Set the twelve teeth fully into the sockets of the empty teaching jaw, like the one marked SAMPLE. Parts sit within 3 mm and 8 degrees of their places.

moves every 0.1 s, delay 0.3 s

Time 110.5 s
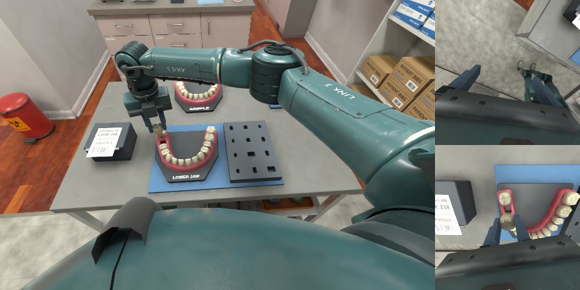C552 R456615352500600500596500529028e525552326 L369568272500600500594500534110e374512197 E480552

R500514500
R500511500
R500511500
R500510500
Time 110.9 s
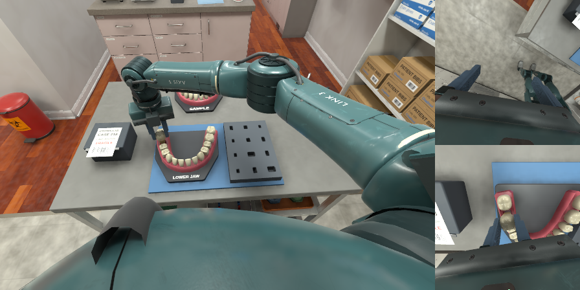C552 R456624352500600500596500529028e524556324 L369568272500600500594500534110e374512197 E480552

R500509501
R500506501
hold
hold
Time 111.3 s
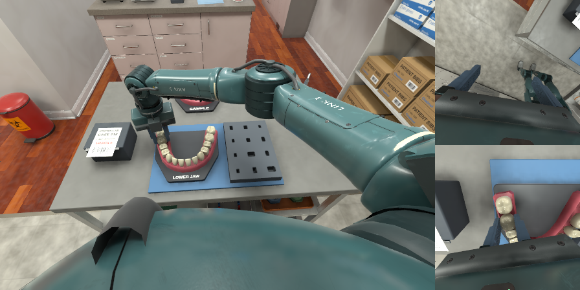C552 R456628352500600500596500529028e524558324 L369568272500600500594500534110e374512197 E480552

R500503501500501500511
hold
R500502500500500500500
hold
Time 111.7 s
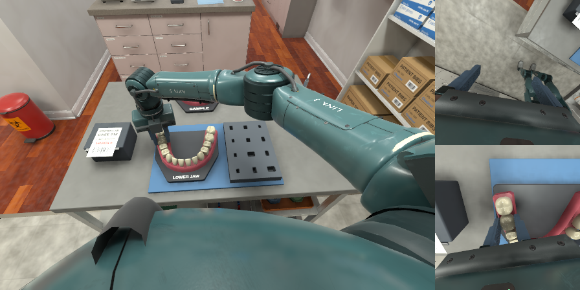C552 R456628352500600500596500529031e523558324 L369568272500600500594500534110e374512197 E480552

hold
hold
hold
hold
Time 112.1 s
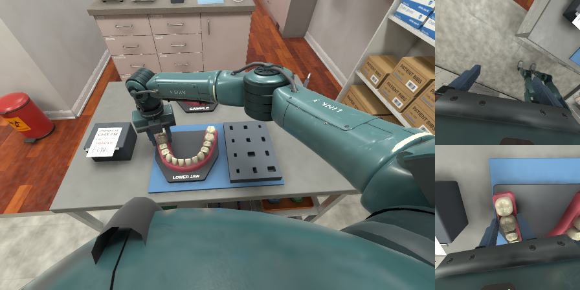C552 R456629352500600500596500529039e523558323 L369568272500600500594500534110e374512197 E480552

hold
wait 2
R500493500
R500483500
R501470500
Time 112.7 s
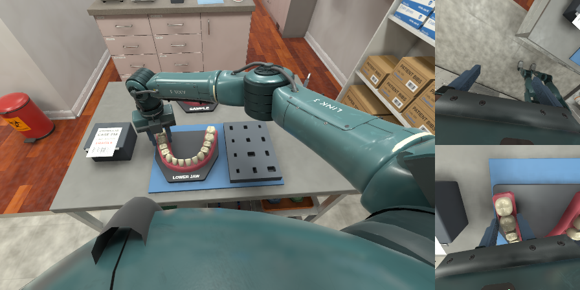C552 R456628352500600500596500529039e524558323 L369568272500600500594500534110e374512197 E480552

R504461499
R514457498
R525458497
R532465496
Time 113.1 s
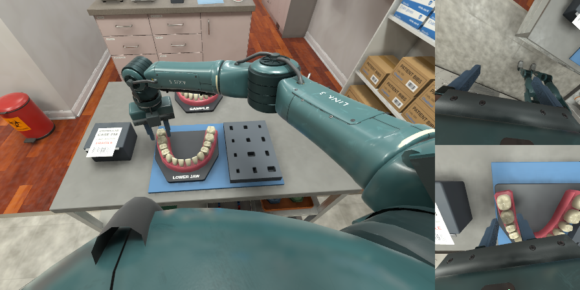C552 R457617352500600500596500529039e526552326 L369568272500600500594500534110e374512197 E480552

R534473496
R527483496
R517490497
R508495499
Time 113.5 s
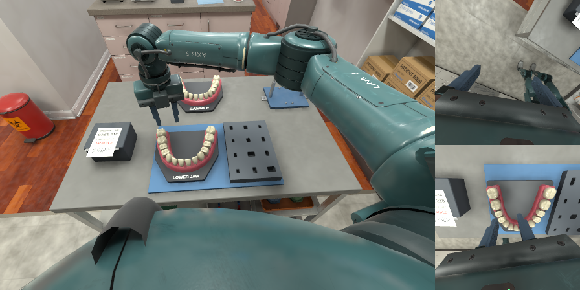C552 R469601350499600500596500529039e541545331 L369568272500600500594500534110e374512197 E480552

R503499500
hold
hold
R500500500
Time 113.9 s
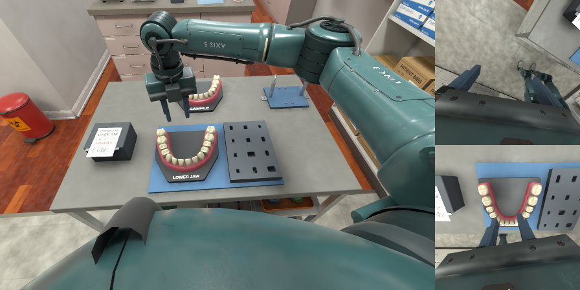C552 R474598350500600500596500528039e546544331 L369568272500600500594500534110e374512197 E480552

hold
hold
hold
hold
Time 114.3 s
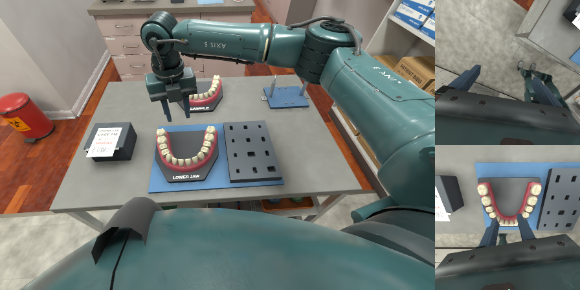C552 R474599350500600500596500528039e546544331 L369568272500600500594500534110e374512197 E480552

hold
hold
hold
hold
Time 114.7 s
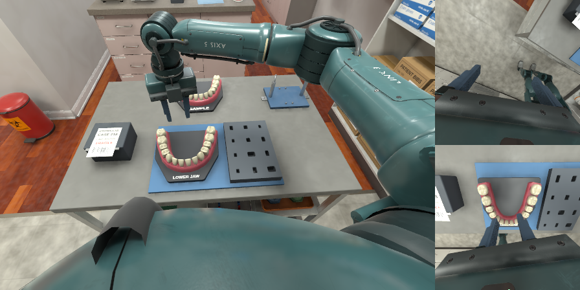C552 R474599350500600500596500528039e546544331 L369568272500600500594500534110e374512197 E480552

done
